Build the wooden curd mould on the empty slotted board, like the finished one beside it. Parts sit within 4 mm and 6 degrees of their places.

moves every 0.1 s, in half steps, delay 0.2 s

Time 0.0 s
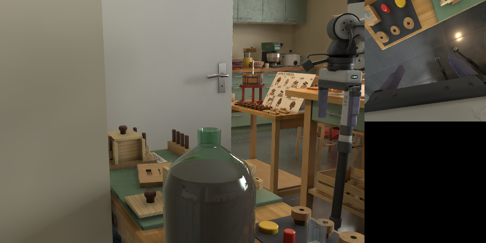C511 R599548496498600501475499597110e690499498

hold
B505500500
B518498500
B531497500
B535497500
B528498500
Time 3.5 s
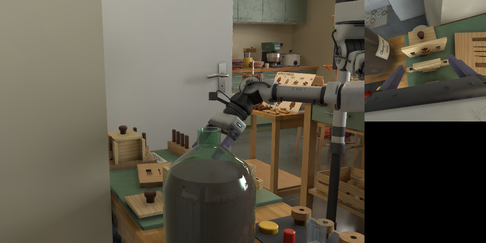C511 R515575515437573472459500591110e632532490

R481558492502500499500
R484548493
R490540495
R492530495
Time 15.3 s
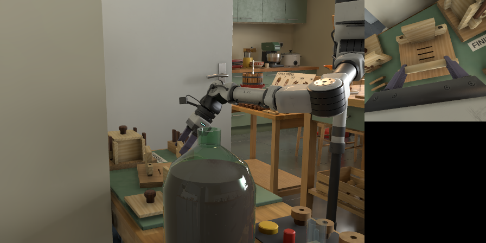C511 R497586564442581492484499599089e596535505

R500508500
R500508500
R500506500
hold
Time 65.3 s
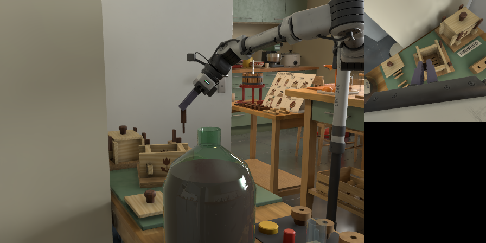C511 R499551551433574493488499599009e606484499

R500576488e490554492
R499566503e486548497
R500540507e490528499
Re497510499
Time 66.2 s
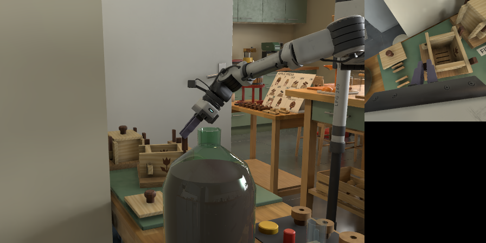C511 R500569547434574490484499599009e604496497

R498506508
R499508505
R499510503
R499510503
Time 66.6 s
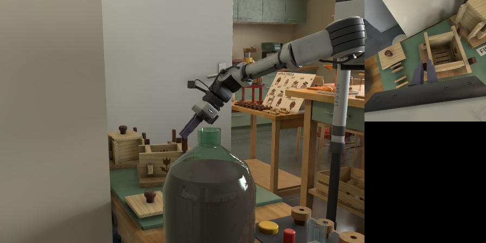C511 R499570548434574490484499599009e603497497

R498510501
R500510500
R500512500
R500512500
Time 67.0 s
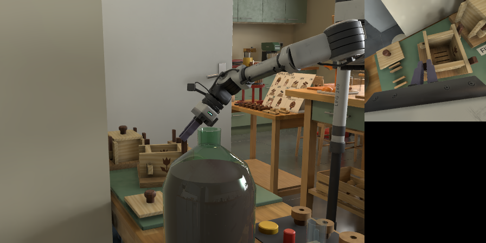C511 R499572548434574490484499599009e602499497

R500512500
R501510502
R500510500e497500502
R500510500
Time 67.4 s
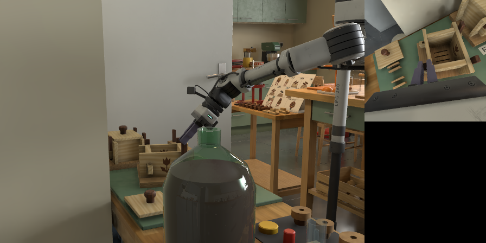C511 R499575548434574490484499599009e602501497

R500510500
R500510500
R500510500
R500512500
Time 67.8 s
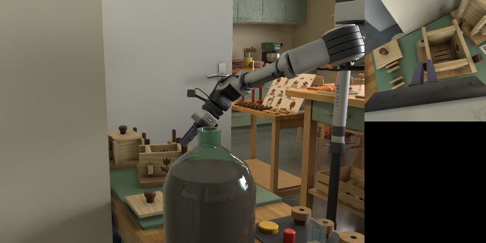C511 R499577548434574490484499599009e601502497

R500512500
R501510502
R503506501
hold
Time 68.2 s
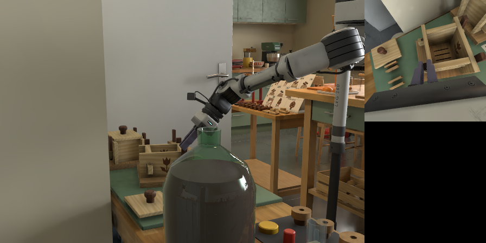C511 R499579548434574490484499599009e601504497

R500504500
hold
R500500500500500500500
hold
hold
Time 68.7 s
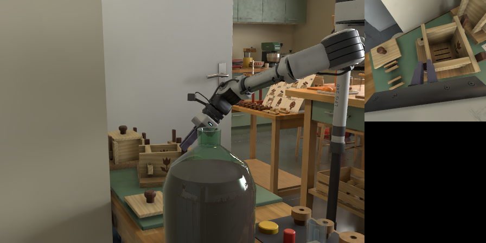C511 R499579548433574490484499599009e601504497

hold
R500500500500500500515
hold
hold
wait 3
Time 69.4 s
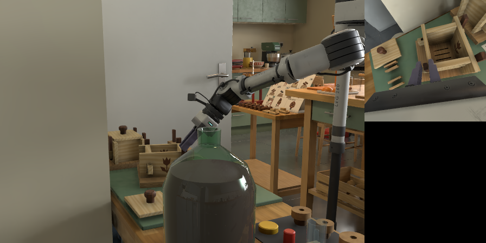C511 R499579548433574490484499599024e601504497

hold
R505484501500502500500
R511462507500506500500
R512452523500516500500
R506454545500526500500
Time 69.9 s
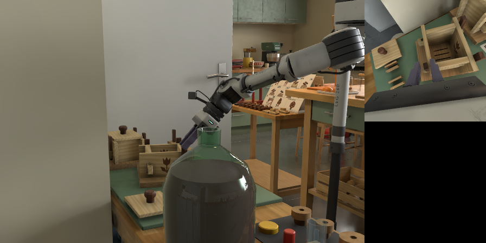C511 R500575549433574491486499599024e603501497

R502466564500532500500e492464510
R496476582501534502500e479472515
R493484593501534502500e465480523
R491490597501536502500
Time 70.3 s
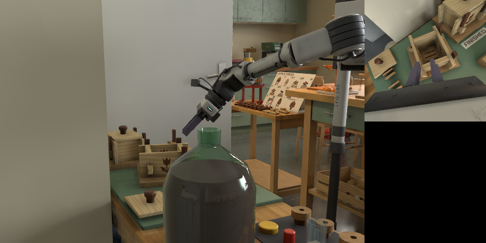C511 R501567565432573509512499599024e601494498

R488494601500536500500
R488498603500536500503
R489502605501536502500e448496538
R488506603503534501500e447492544
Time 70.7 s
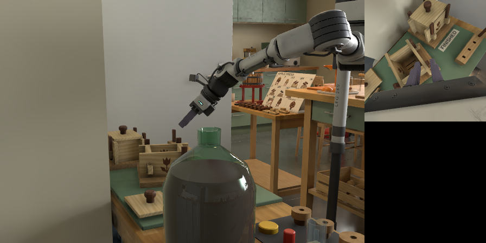C511 R499566584436573524535499594024e591492505

R486508604503534501500e444496550
R487512606501534502500e444498555
R488514603501534502500
R488516601501536502500
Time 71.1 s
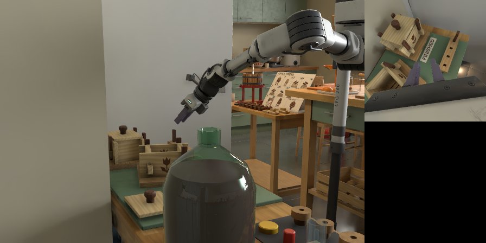C511 R496568611445572543560499580027e579491516

R487518599501536502500
R487522599500534500500
R487524594500534500500
R487528587501536502500
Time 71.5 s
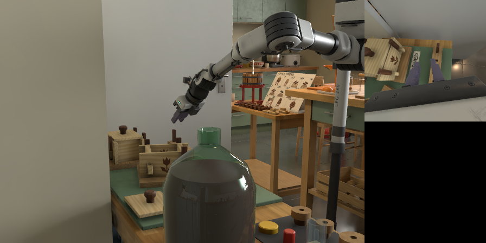C511 R493572633458572556579499561027e568492531

R489528567501532502500
R493528546501524502500
R497516523499514503500
R500506507
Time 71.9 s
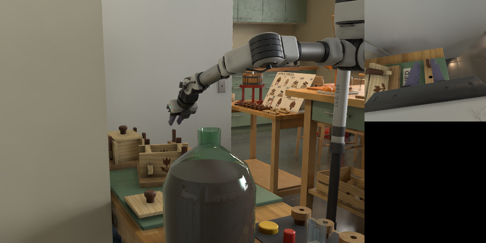C511 R491578646470571564590499543027e562508540

R500500500
hold
R500502500
R498512504
R496526509
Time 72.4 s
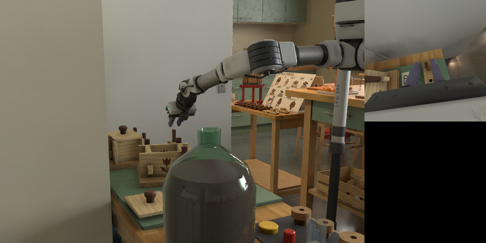C511 R491579646470571564591500542027e561509540

R497532511
R498528508
R499516505
R498506501
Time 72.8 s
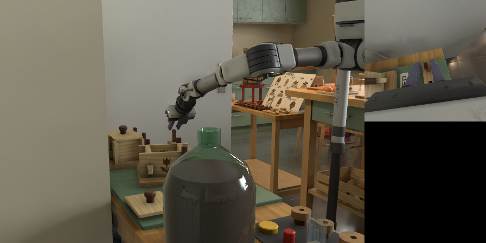C511 R490585648470571564591500542027e560513543

hold
R500500500500498500473
hold
hold
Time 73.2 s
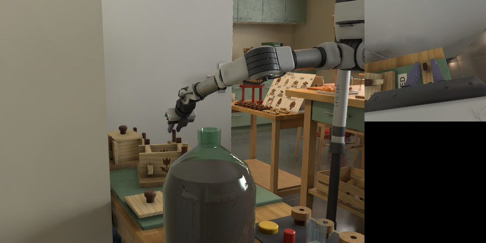C511 R490585648470571564590500543027e560513543

hold
hold
hold
hold
